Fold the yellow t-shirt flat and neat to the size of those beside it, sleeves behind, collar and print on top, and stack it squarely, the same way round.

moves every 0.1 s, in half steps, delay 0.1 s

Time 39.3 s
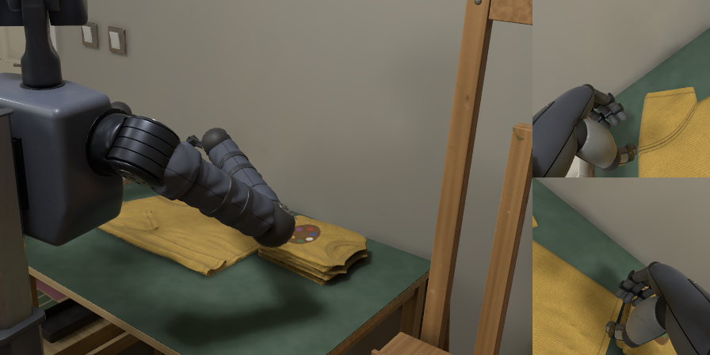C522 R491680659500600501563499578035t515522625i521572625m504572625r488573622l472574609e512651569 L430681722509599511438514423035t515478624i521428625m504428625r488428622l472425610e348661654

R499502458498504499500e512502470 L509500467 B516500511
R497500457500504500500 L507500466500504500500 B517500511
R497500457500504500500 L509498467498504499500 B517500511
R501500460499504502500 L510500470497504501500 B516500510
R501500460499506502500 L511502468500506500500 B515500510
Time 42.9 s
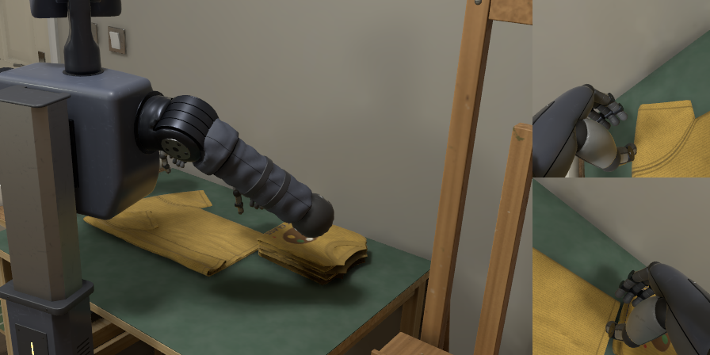C522 R496685662500600500565500576035t515522625i521572625m504572625r488573622l472574609e532652582 L442684727506600507436509423035t515478624i521428625m504428625r488428622l472425610e359666668

R511522516 L531520521495500503500
R510524516500498500500 L530524518497500503500
R508526513 L526524517497500503500
R507528511 L522526516496500505500
R506528508 L520526515496500505500
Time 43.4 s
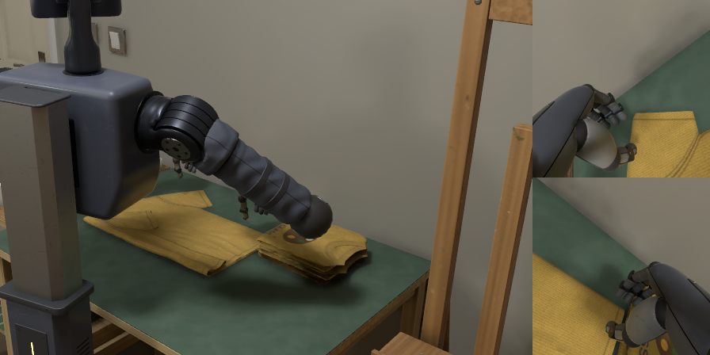C522 R500692667500600500564500577035t515522625i521572625m504572625r488573622l472574609e531654582 L449690732502600502436503423035t515478624i521428625m504428625r488428622l472425610e368664671

R506528506 L519528513497500503500
R504528506 L515528511497500501500
R503528503 L512530508
R503526503 L510530508
R503526503 L508530507
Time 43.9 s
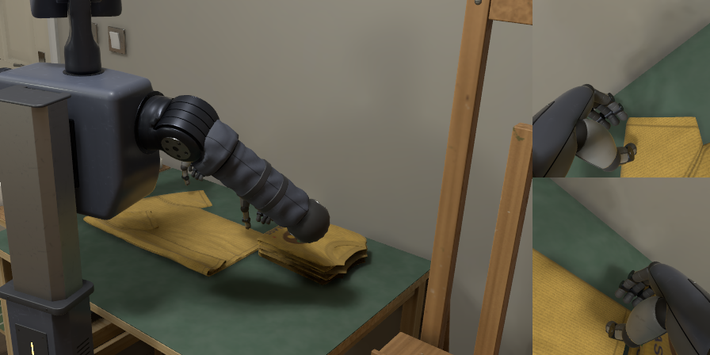C522 R501700668500600500564500577035t515522625i521572625m504572625r488573622l472574609e529656581 L454698735500600500436500423035t515478624i521428625m504428625r488428622l472425610e373663671

R501524503e501500498 L506530506
R502522501 L503528503
R502516501 L504522501
R500514500 L502518501
L500510500
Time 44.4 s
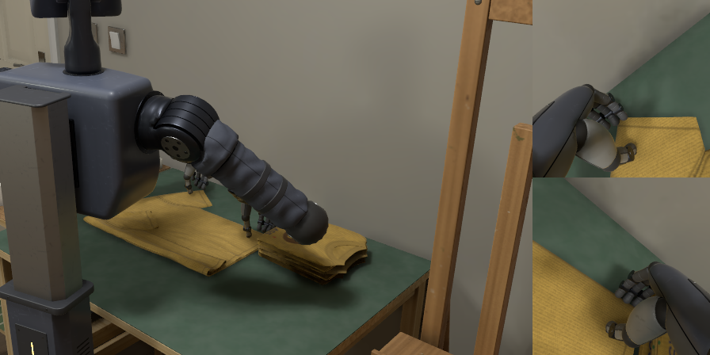C522 R501706669500600500564500577035t515522625i521572625m504572625r488573622l472574609e529656580 L455705736500600500436500423035t515478624i521428625m504428625r488428622l472425610e375663670

R498502499 L500504500
hold
hold
hold
R500502500 L500502500
R500506500 L500504500
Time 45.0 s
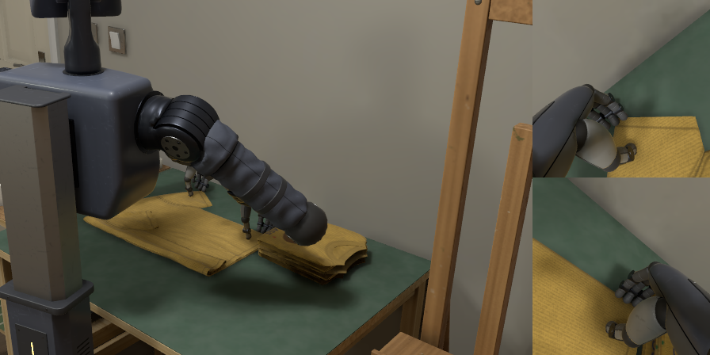C522 R501706669500600500564500577035t515522625i521572625m504572625r488573622l472574609e528657580 L455706736500600500436500423035t515478624i521428625m504428625r488428622l472425610e375663670

R500508500 L500508500
R500506500 L500508500
R500508500 L498508499
Rt501500499 L498510499
R501508498
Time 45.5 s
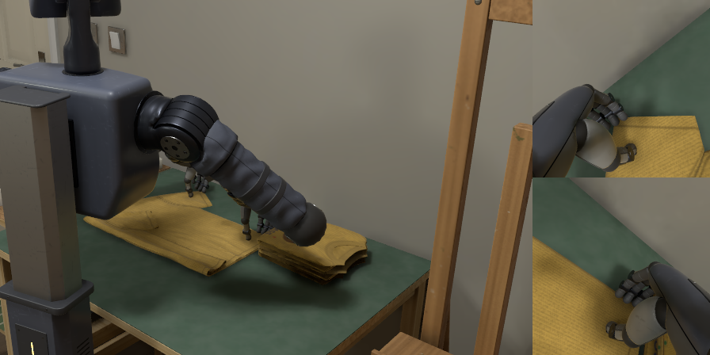C522 R501707669500600500564500577035t514522624i521572625m504572625r488573622l472574609e528657580 L455707736501600501436501423035t515478624i521428625m504428625r488428622l472425610e375664670

hold
Rt501500500m500501500 Lt500500501
hold
Rt501502500i500499500m500499500r500494500l500495500
Rt501506500i500496500 Lt500501500
Rt501511498i500494499m500497499 Lt500496500i500503500m500504500r500505500l500503500
R498508499t502519496i500490498m500495499r500498500l501498500 L497510497t500495500i500504500
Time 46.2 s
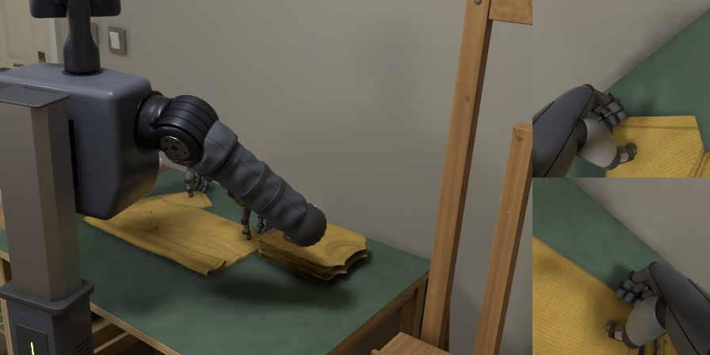C522 R501707669500600500564500577029t515526623i521569625m504570625r488567622l472570609e528657580 L455707736500600500436501423034t515478625i521429625m504429625r488429622l472426610e376664670

R497508497t502519495i499490498m500493499r500498500l501497500 L496510494i500504500m500505500r500505500l500504500
R497506495t501514496i499491498r500497500l500497500 L495510496t501494500i500504500m500505500r500505500l500504500
R497506495t501509497i500493498m500495499r500496500l500496500 L495510496t501494500i500504500m500505500r500505500l500505500
R496508494t500506499i500494499m500496500r500496500l500496500 L494510494t501494500i500504500m500505500r500505500l500505500
R496508494i500494499m500496500r500496500l500496500 L494510494t501494499i500505500m500505500r500505500l500506500
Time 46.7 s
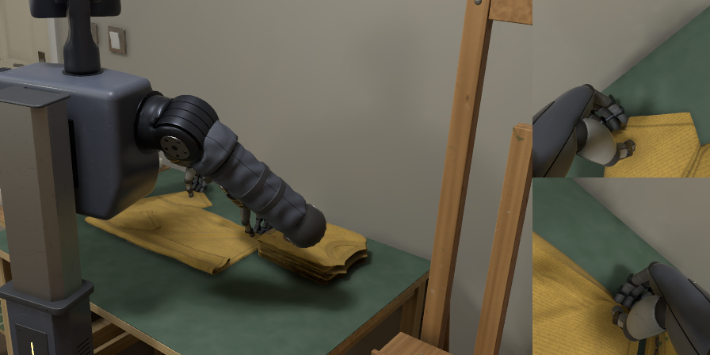C522 R500708668501600500564499577003t517543619i521560623m504563623r488563622l472565609e528657579 L454707735500600500436500423021t514471625i521435625m504437625r488437622l472433610e374664669

R496508494t500506498i500493499m500496500r500497500l500497500 L495510496t501494499i500504500m500505500r500505500l500506499
R496510494t500508497i500492498m500495499r500496500l500496500 L495510496i500505500m500505500r500506500l500507499
R494510492i500491498 L494508494t500496500i500505500m500505500r500506500l500506500
R494508492m500496499 L494510494i500505500m500505500r500506500l500505500
Rt500509496m500496499r500498500l500498500 Lt500497500i500505500m500505500r500506500l501505500
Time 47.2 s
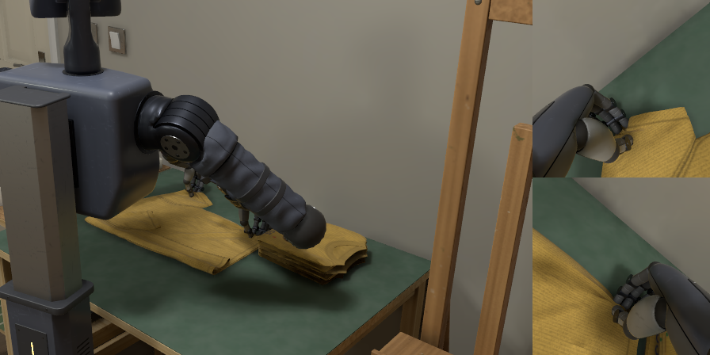C522 R499708667500600501564499577001t517543620i521559624m504560624r488558622l472560609e528658579 L454707734501600501436501423006t515464624i521442625m504444625r488446622l472442609e373665669

Rt500510496i499491497m500495499l500498500 Lt500497500i500505500m500505500r500506500l501505500
Ri499490497r500498500 Lt500496500i500505500m500505500r500506500l500505500
R499510496t500511496l500499500 Lt500496500i500505500m500505500l500505500
Rm501495499l500499500 Lt500495500i500505500m500505500l500504500
Ri500490497r500499500l500499500 Lt500494500i500506499
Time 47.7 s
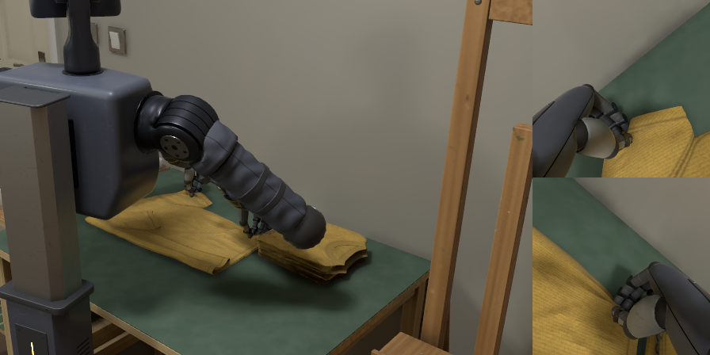C522 R499707666500600501564499577000t517543621i520559625m504558625r488555622l472557609e528658579 L454707734501600501436501423000t515462625i521448626m504451626r488453622l472450609e373665669

Rt501512495i500489496r500498500l500498500 L496510499m500502499
Rm500495498 Lt501488496i499507497m500504498
Lt502479492i499512495m501508496
Ri500489496 Lt503473488i498515493m501510495
Lm501509496
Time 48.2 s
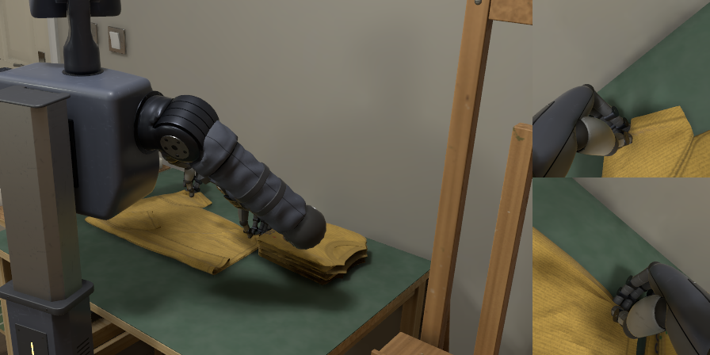C522 R499707666500600501564499577000t517543621i521558625m504558625r488554622l472556609e528658579 L453707734501600501436501423000t514462625i521450625m504451626r488454622l472451609e373665668

hold
Rm500494498
Rt500513495
hold
Ri499488496
Rr500499500l500499500
R499510497t501521490i499484494m501492497 L496506499t505464483i502518492m502510495
R499506497t502523488i499482493m501491496 L494500498t506462481i501519491m502510494
R499502497 L493492496i501520491
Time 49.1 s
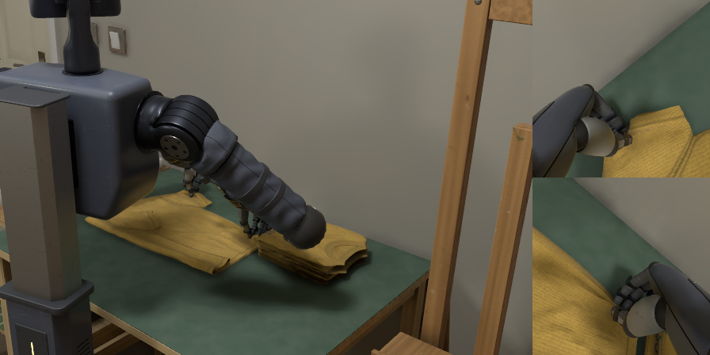C522 R499707666500600501564499577000t517544621i521559625m504557625r488553622l472555609e528658579 L453707733500600500436500423000t515462625i519450625m506451626r488454622l472451609e372665668

R499498497t502523488r500499500 L494482494m499512493
R497494497t502524488i499481492m500491496l500499500 L492474493m503510495
R497492497499500502500 L489472488
R499490497m500492497r500499500l500499500 L486468485500498500500m501511494
R499488496501500498500i500480492 L483468482501498498500
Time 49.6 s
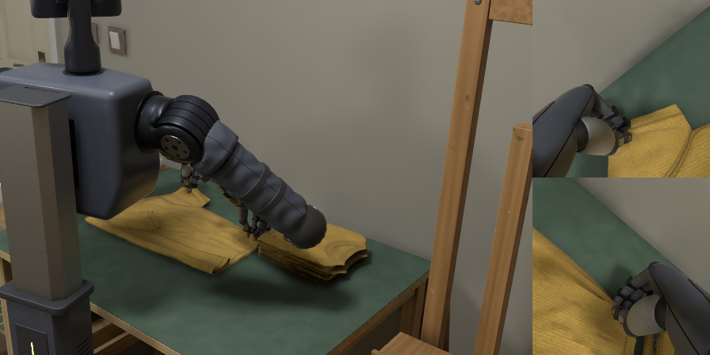C522 R498706666499600500564501577000t517545621i520559626m503555624r488552622l472554609e528657579 L451701731500600500436500423000t515459625i521449626m503453626r488454622l472451609e369666668

R497488495504500495500t502524488l501499500 L478466476503500497500m502510494
R496490494506500494500i500479492m501492497r500499500 L476462471506500496500
R494492494508500494500t502524487m501492496l500499500 L473462468506500494500
R494492492508500494500i500478491r500499500l500499500 L471464465506500494500
R494492492508500494500t503525487m501492496r500499500l500498500 L470470465508500494500
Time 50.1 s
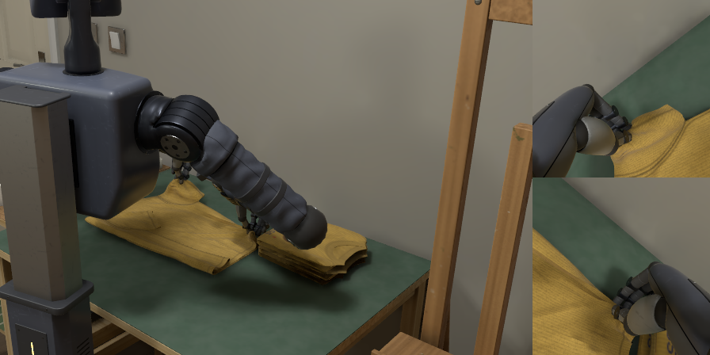C522 R498703664504600505564494577000t517545622i519559626m503554625r488551622l472553609e528657577 L444691724504600505437507423000t515459625i521448626m505452626r488454622l472451609e359669664

R496494492509500492500l500499500 L470474465508500494500
R494496492509500490500 L470478465509500492500
R492496491509500490500r500499500l500499500 L470480465509500490500
R492496491509500492500i497478491m501494498 L471484465509500492500
R494496492509500492500 L473488466509500492500
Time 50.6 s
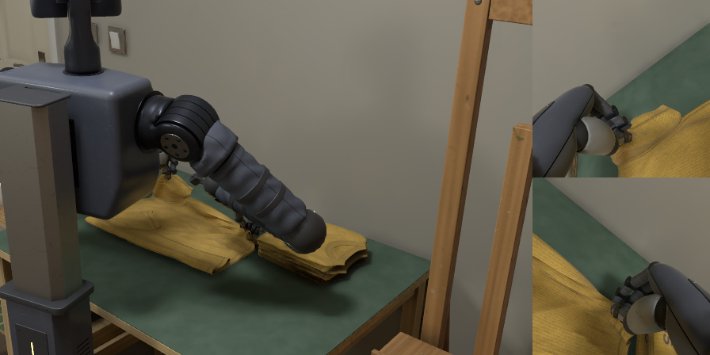C522 R496701662512598514563482576000t518545622i522559626m503551623r488549622l472551609e527659574 L436684714512598514438518424000t515459625i521448626m505452626r488454622l472451609e347672657

R494496492509500492500t502525486m501494497 L475490468509500492500
R494496494508500494500t502526486i503477491r500499500 L475492473508502494500
R496498494506500496500 L478494476506502496500
R496500494506500496500 L484496480504500495500
L490498486
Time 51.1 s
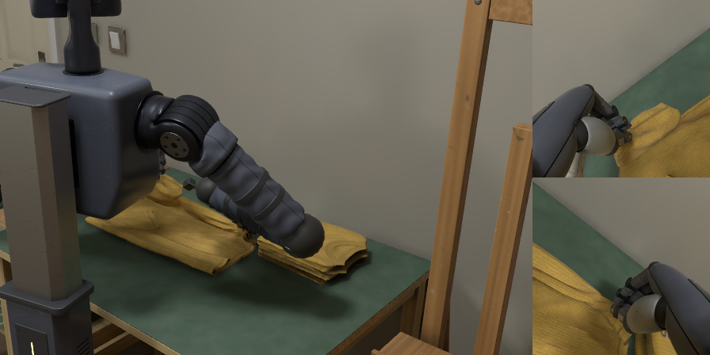C522 R495700661517596521562473574000t519548621i524558627m504550623r488548622l472550609e526660571 L430682707518596521439527426000t515459625i521448626m505452626r488454622l472451609e337673649

L497500495
R500500500
hold
hold
hold
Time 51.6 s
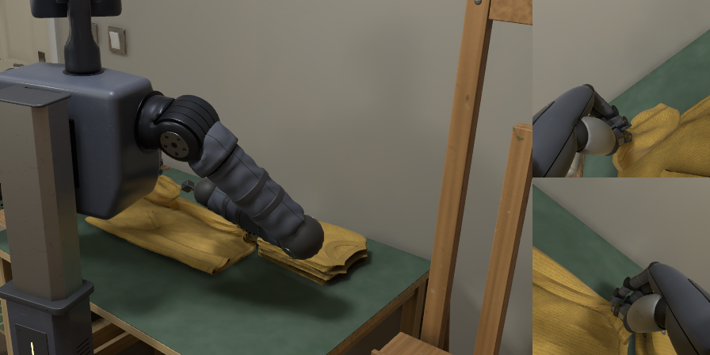C522 R495700661518596522561472574000t519548621i525558627m504550623r488548622l472550609e526660571 L429682705518596521439528426000t515459625i521448626m505452626r488454622l472451609e337673648

hold
hold
hold
hold
L500500500502500501500
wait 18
R499500497501500498500 L494502494501500498500
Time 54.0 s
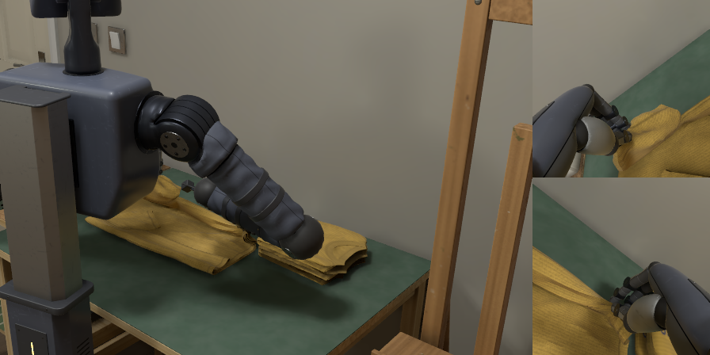C522 R495700661518596522561472574000t519548621i525558627m504550623r488548622l472550609e526660571 L430682706518596522439529426000t515459625i521449626m505452626r488454622l472451609e337673648

R497500497503500497500 L489506488503500497500
R495500496506500496500 L485508482506500496500
R494500494506500496500 L482510479508500494500
R494500492506500496500 L478512476508500494500
R494500492506500494500e499502497 L479514474509500492500
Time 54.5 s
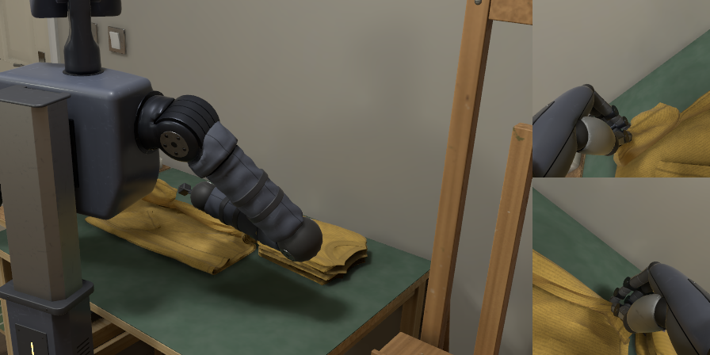C522 R494700659522594526560466572000t519548621i525557627m504550623r488548622l472550609e525661570 L425684700523593528441536428000t515459625i521449626m505452626r488454622l472451609e330673640

R494502492509500492500 L478516472509500492500
R494502494509500492500 L476518471509500492500
R492502491509500492500m501494497 L478520472511500491500
R492500491509500492500 L477522473511500493500
R494502492506500496500 L477522473508500494500
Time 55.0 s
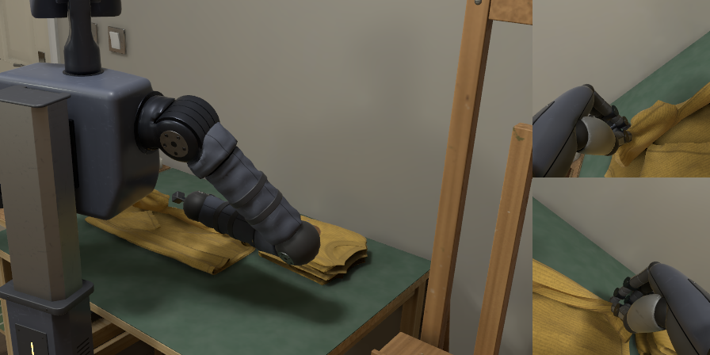C522 R492701657528590534557456569000t519548621i525557627m504550623r488548622l472550609e524662568 L419689693529588537444547432000t515459625i521449626m505452626r488454622l472451609e321672624

R494502494503500497500 L479524474506500496500
R494502494503500497500 L482526477506500496500
R494504494503500497500 L482526479
R496504492503500497500 L484524480503500497500
R496504494503500497500 L485524482503500497500
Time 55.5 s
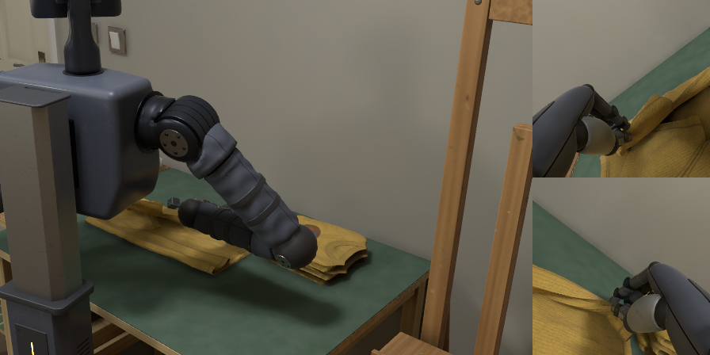C522 R491701656531588537556452568000t519548621i525557627m504550623r488548622l472550609e522663567 L414696687533585540445552434000t515459625i521448626m505452626r488454622l472451609e317669610

R496504494503500499500 L488522485503500497500
R497504495503500499500 L489520488503500497500
R499502497503500499500 L491516489503500499500
R499502497503500499500 L492512491503500499500
L495508496
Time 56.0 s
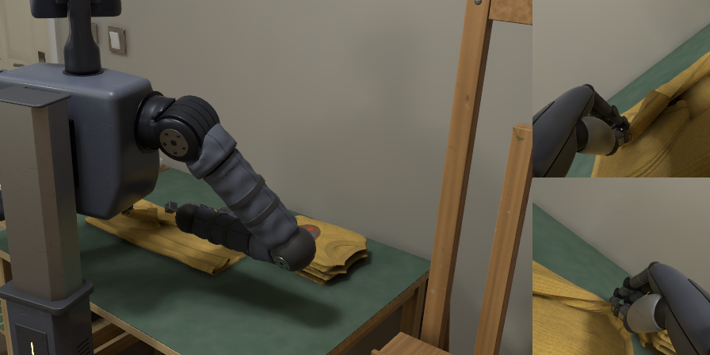C522 R490702655532587539555450567000t519548621i525557627m504550623r488548622l472550609e522664566 L412700684534584542446555436000t515459625i521448626m505452626r488454622l472451609e317668602

hold
hold
R500500500
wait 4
Rt500522488i495479491 Lt504467483i498522490r500499500
R500500500497500501500t499511494i496487495m500502500r499507501l498506501 L500498500497500501500t503479490i499512495m500502497r499492501l498494501
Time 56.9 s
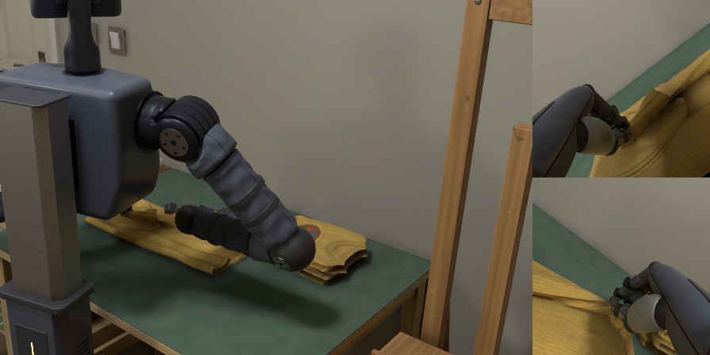C522 R490702655532587539555450567000t519548621i524557627m504550623r488548622l472550609e522664566 L411701684535584542446555436000t515459625i521448626m505452626r488453622l472451609e317668601

R500498500t497488501i497504498m500515501r499516501l498518502 L500498500495500503500t501503498i500492500m499485500r499481501l497483502e491496520
R500498500497500501500t497472503i498518499m500523502r499528501l500525500 L500498500495500503500t500522500i500478499m499472501r500474500l500474500e491496520
R500498500497500503500t498469503i498519499r501519500 L500498500496500505500t499527501i499479500m500478500e492498516
R498496499497500503500t499479502i499514500m500513501r501509498 L500498500496500505500i499482499m500486499r501489499e494498517
R499496497497500503500i500504500r501504498l501505499 L500498500494500504500t500508500i500493499r500495499l501495499
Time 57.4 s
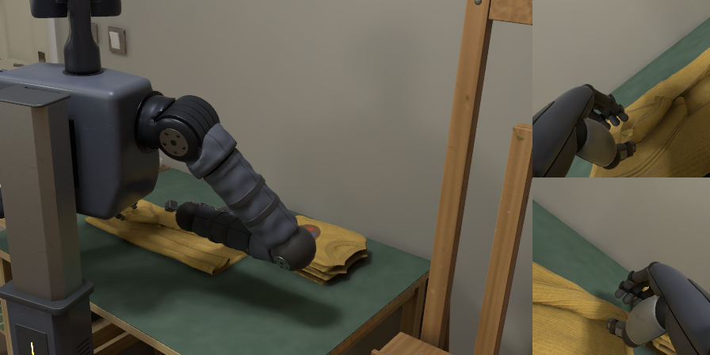C522 R490702654530588536556453568040t515519624i521576625m504573625r488573622l472576610e522664566 L411700684532587539445550434041t515481625i521426626m504426626r487426622l472424610e315667606

R498498499495500503500t500498500r500503499 L501498498494500504500i500498499
R500498500495500503500 L498498499494500504500i500501500
R500498500497500503500 L498498499495500503500
R501498498497500503500 L500498500495500503500
R500498500497500503500 L500498500497500503500
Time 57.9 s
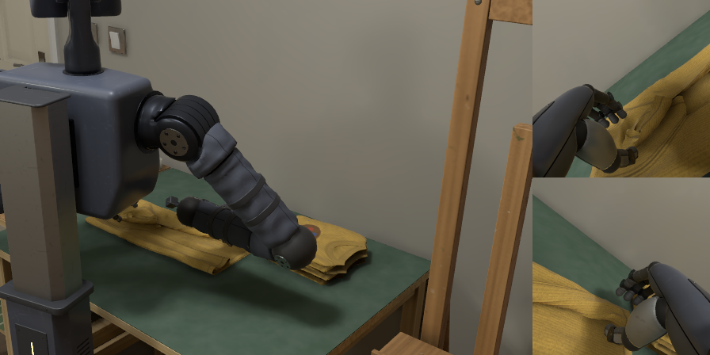C522 R490701654527591532558458570044t515517624i521576626m504576626r488576621l472578609e522663566 L411700684528590534443544431044t515483624i521425625m504424625r487424621l472422609e313666610

R500498500 L500498500497500503500
R498498499497500501500 L500498500497500503500
hold
hold
hold
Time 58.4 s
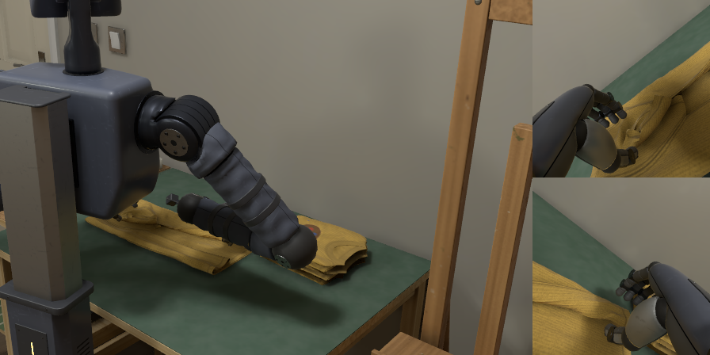C522 R489701654526591531558459571044t515517624i521576626m504576626r488576621l472579609e523663567 L411700683527591533442542430044t515483624i521425625m504424625r487424621l472422609e313666612

R499496502497500503500t500492501i500508500m500508500r500508500l500508500 L505494504492494504500t500508500i500491500m500492500r500491500l500491500
R499492502494500506500t500489501i500511500m500511500r500511500l501508501 L508488507487490508500t500511500i500489500m500489500r500489500l501491500
R499490504491500510500t500491500 L510486508484488510500l501493500
R499488504488500511500l501502500 L510490508484488511500i500496500
R497486503485500512500l500502499e508494520 L510490508484488511500l500499500
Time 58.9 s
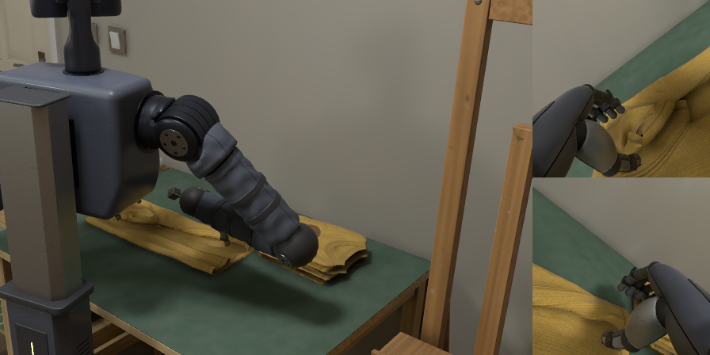C522 R489699654520595525560468573064t515507625i521586626m504587626r488587621l473587610e523662568 L412698685518595524446530421064t515493624i521414625m504413625r487413622l473413609e319671618

R496484505485500514500e509492524 L510490508484488510500l500498500
R494484506482500515500 L510494508484488510500
R494486506482500515500l499504499 L510496508484488510500l500499500
R492488506482500515500 L510496509484488511500
R489488507485500514500 L510496508484488511500
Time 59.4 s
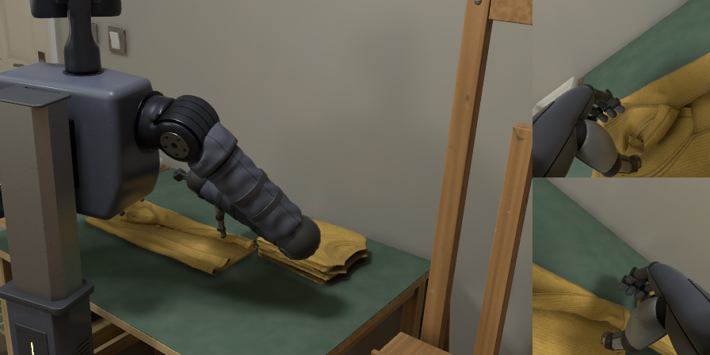C522 R486695655505600507564491577065t515507624i521587626m504587626r488587621l473589609e524661575 L415696687505599509455510411066t515494624i521414625m504413625r487413621l473410609e332677625

R489490507485500512500 L508498507484488510500
R489490507486500510500 L508502509485488508500
R487490506488502511500 L510504509487488506500
R487492506489500509500 L510508509488488504500
R485494506489500509500 L510510509488488504500
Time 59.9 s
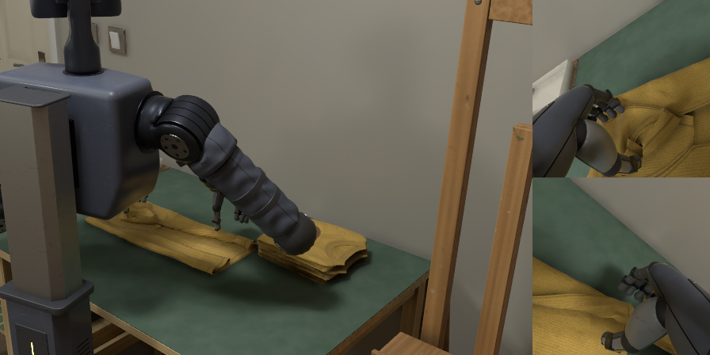C522 R482693657496600495564507577065t515507624i521587626m504587626r488587621l473590609e522662581 L417697688499600495465495406066t515494624i521414625m504413625r487413621l473411609e344681631

R485494506491500508500 L508512509488488504500
R487496506491500508500 L508514509488488504500
R490496505491500508500 L508514509488488504500
R491498503494500506500 L508512507488488504500
R491500501497500503500 L505510504489488503500
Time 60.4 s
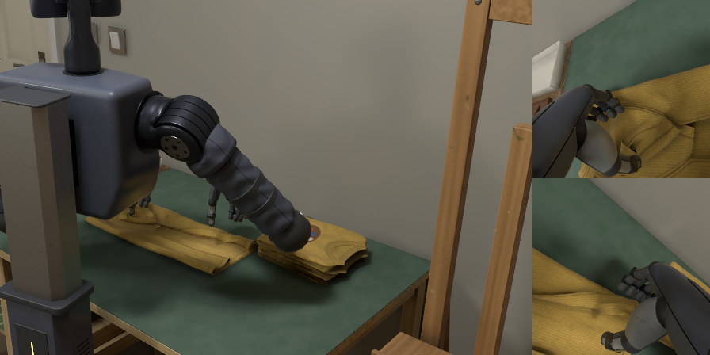C522 R479692658489599488563516576065t515507624i521587626m504587626r488587621l473590609e520664586 L419701690496599484476484404066t515494624i521414625m504413625r487413621l473410609e353682634

R496500501497500501500 L503508499491490501500
L500504494495492503500
L499502485
L495502477500496500500
L492502472
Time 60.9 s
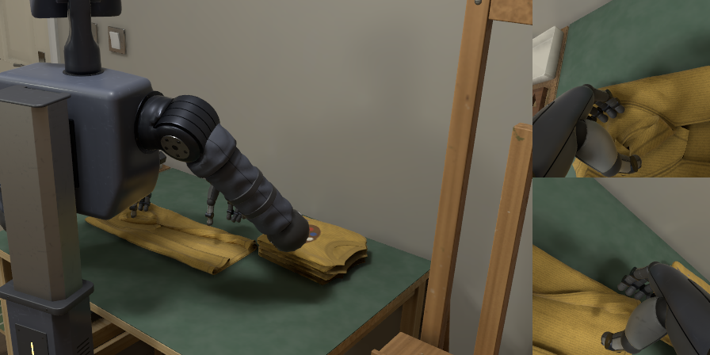C522 R479692658489598487563517576065t515507624i521587626m504587626r488587621l473590609e519664587 L419702686497598480483479404066t515494624i521414625m504413625r487413621l473410609e355682632

L493502470500498500500
L492502472
L493500477
L494500479
L494500479
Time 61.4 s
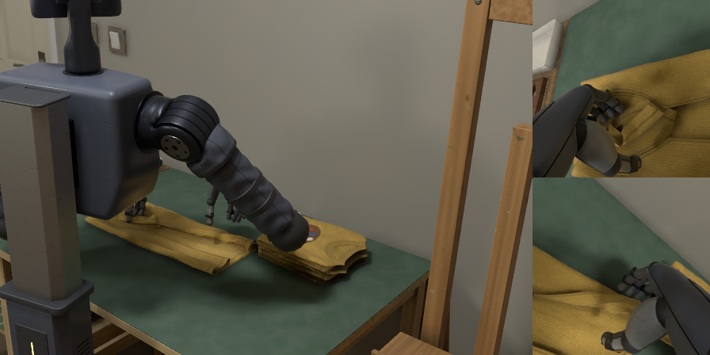C522 R479692658489598487563517576065t515507624i521587626m504587626r488587621l473590609e520664587 L417702680497598480483480404066t515494624i521414625m504413625r487413621l473410609e353683626

L492500479e487500489
L492498479e486498491
L492498479
L494500479
L494500479
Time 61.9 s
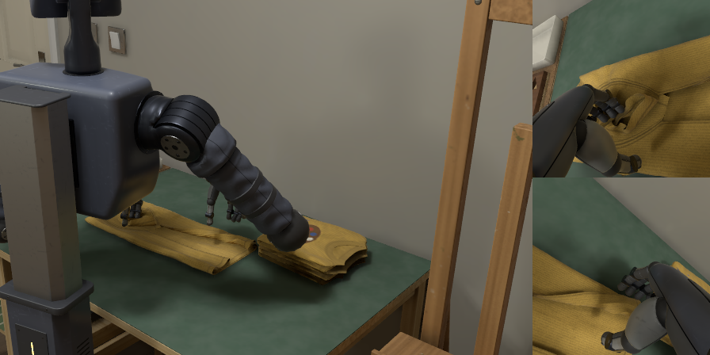C522 R479692658489599487563517576065t515507624i521587626m504587626r488587621l473590609e519664587 L415702674497598480483480404066t515494624i521414625m504413625r487413621l473410609e349683623

L492500479
L492500479
L492500479
L492500479
L494500479
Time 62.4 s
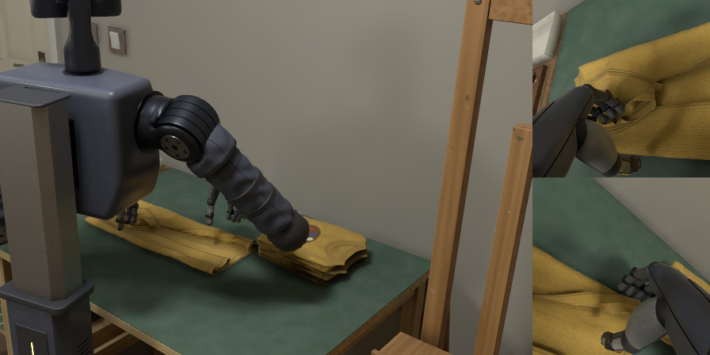C522 R479692658489598487563517576065t515507624i521587626m504587626r488587621l473590609e520664587 L413702668497598480483480404066t515494624i521414625m504413625r487413621l473410609e346682618

L494500479
L492500479
L492500479
L494500481
L497500489
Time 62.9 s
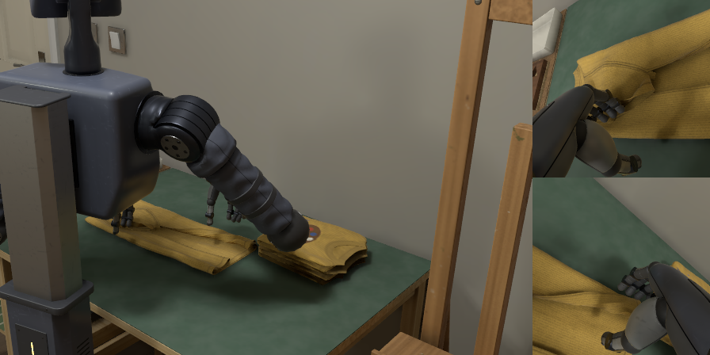C522 R479692658489598487563517576065t515507624i521587626m504587626r488587621l473590609e520664587 L412702663497598480483480404066t515494624i521414625m504413625r487413621l473410609e343682614

L499500496
hold
hold
R484500510500502500500 L500496500
R470500520499504502500 L499492502500502500500
R467500525 L499490504500506500500
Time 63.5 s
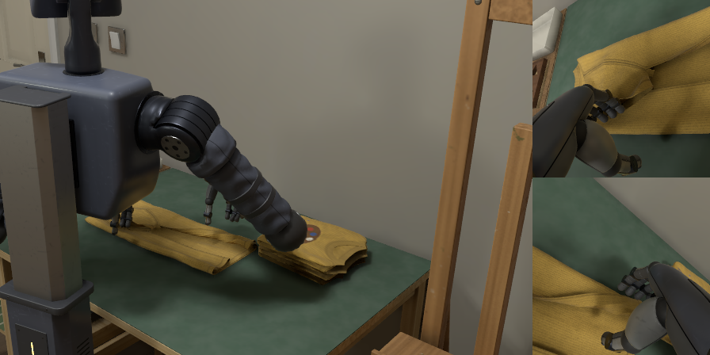C522 R475692660488598487564518575065t515507624i521587626m504587626r488587621l472590609e517665590 L412701662496598480483479404066t515494624i521414625m504413625r487413621l473410609e343682614

R467500525498502499500e477504539 L499490504500506500500
R467500523497504501500 L499488504500508500500
R470500520 L499486504500508500500
R473500518499504502500 L496486505500508500500
R472500520 L496486507500510500500
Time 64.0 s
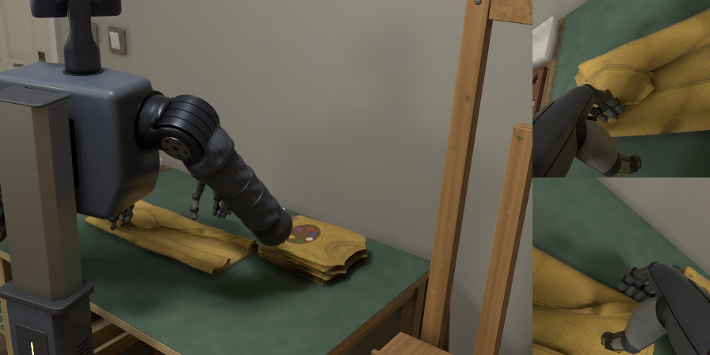C522 R467692666486598486566520572065t515507624i521587626m504587626r488587621l472590609e509667599 L411698663495598480476480405066t515494624i521414625m504413625r487413621l473410609e343681617

R473502518500504500500 L496488507500512500500
R475502517498504499500 L493490508500516500500
R476502515497504501500 L492492512501520498500
R476502515 L488492517503524499500
R479504514500504500500 L485492520503528497500
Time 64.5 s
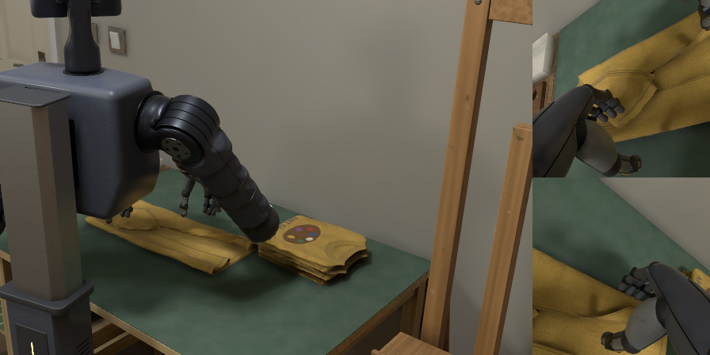C522 R460692670485598485568521570065t515507624i521587626m504587626r488587621l472590609e502668605 L409695666492598482460480411066t515494624i521414625m504413625r487413621l473410609e338680622

R479506514500504500500 L482494523503530497500
R479512514500504500500e484500516 L476496528503530497500
R479518514500504500500e494494519 L473496531503530497500
R480522515502504501500e498490520 L473496531503530499500
R480522515502504501500e491496514 L472496533503530499500
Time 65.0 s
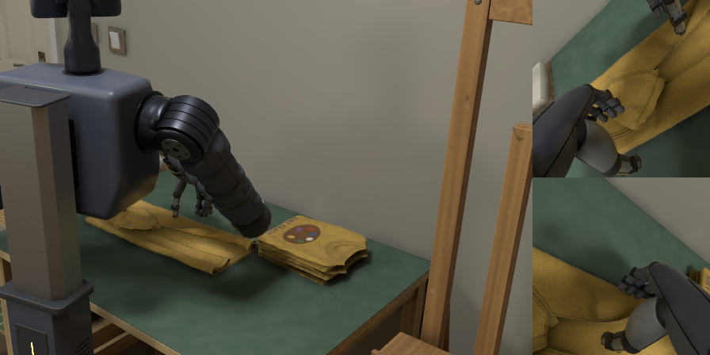C522 R454696674485598486571521567065t515507624i521587626m504587626r488587621l472590609e499667610 L402694674490599487435484426066t515494624i521414625m504413625r487413621l473411609e325673629

R484522511500506500500e485502508 L472494533503532497500
R485522508 L470496532503532497500
R487518506500504500500 L471496530503530497500
R491512503500504500500 L472494527503530497500
R497508495500504500500 L476494522501530496500
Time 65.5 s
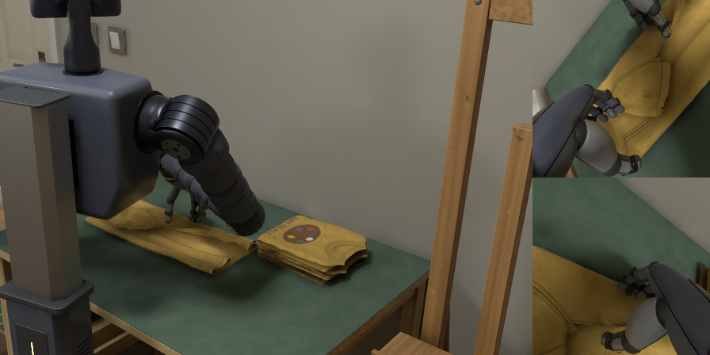C522 R450702677485598486574521564065t515507624i521587626m504587626r488587621l472590609e495668612 L394692683490599494416488448066t515494624i521414625m504413625r487413621l473411609e313663636

R502504488 L479494520501530496500
R509502480 L480494516502532494500
R516502472 L481494513502534494500
R522500465 L483494513502532494500
R525500462 L485492512500532494500
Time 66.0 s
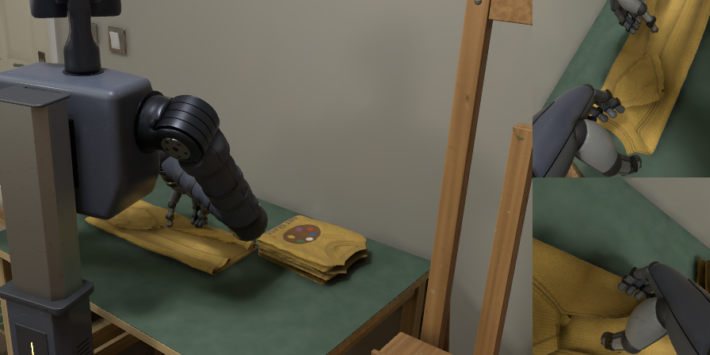C522 R453702671484598487575521563065t515507624i521587626m504587626r488587621l472590609e498669606 L389691688493600498403493476066t515494624i521414625m504413625r487413621l473411609e305654640

R528502461 L486492510500530494500
R527500463 L486494510501528496500
R525500468 L489494509501526496500
R523500474e527496475 L489494507501524496500
R521500475e527494477 L491496508501522496500
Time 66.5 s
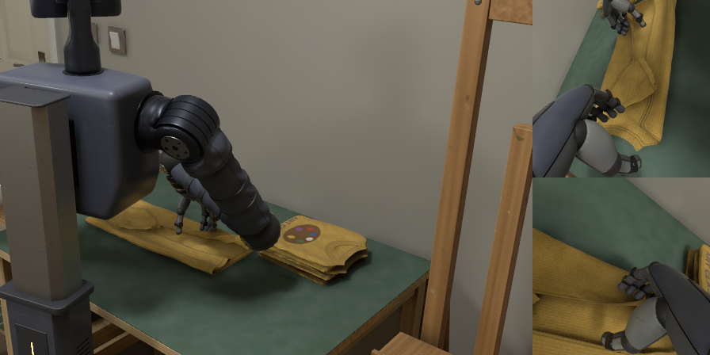C522 R461702661484598487575521563065t515507624i521587626m504587626r488587621l472590609e506670597 L385689691498600500400498504066t515494624i521414625m504413625r487413621l473411609e303650644

R520500477 L492496506499520497500
R520500477 L494496504499516497500
R520500477 L495496503501512498500
R520500479 L497498501501508498500
R518500478
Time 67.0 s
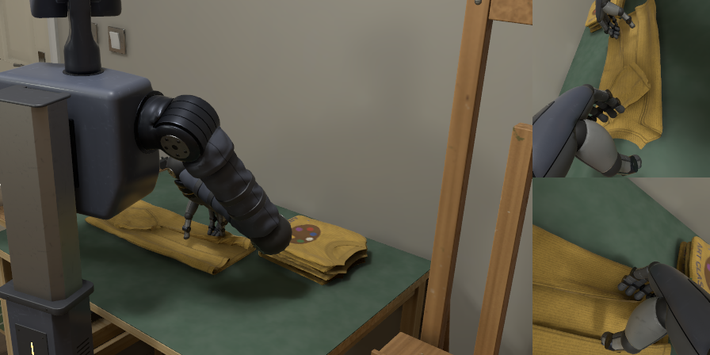C522 R466702655484598487575521563065t515507624i521587626m504587626r488587621l472590609e511669591 L384688692500600500401500516066t515494624i521414625m504413625r487413621l473411609e303648646

R518500477
R518500478500498500500
R518500478500496500500
R518500478500494500500
R518500478500494500500
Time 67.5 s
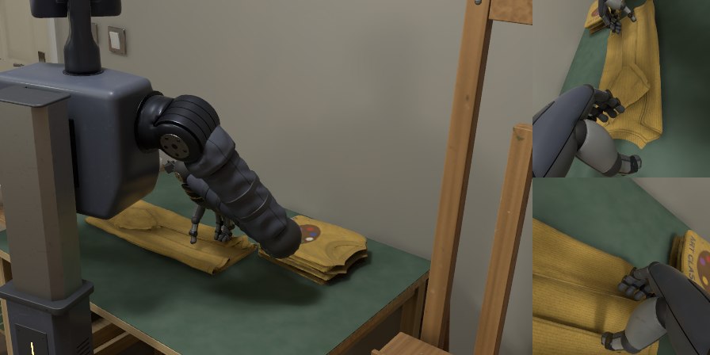C522 R471702649485598486573521565065t515507624i521587626m504587626r488587621l472590609e517667584 L384688692500600500401500516066t515494624i521414625m504413625r487413621l473411609e303649646

R518500478500496500500
R516500478500496500500
R514500477500494500500
R514500477500494500500
R511500478500494500500e521484480
